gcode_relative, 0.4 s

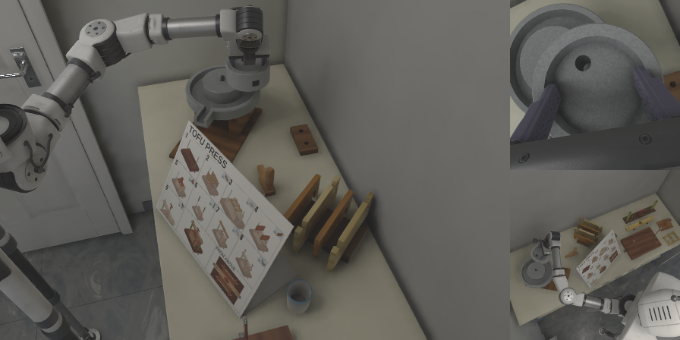R 910 9 296, 34 42 -84, 78 -63 0, 78. Base. Camera 206 -776 1020, 45 48 -75, 73 -68 0

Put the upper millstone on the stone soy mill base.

G91 G1 X-12.3 Y80.6 Z-16.4 A0.0 B0.0 C6.2 S92.0
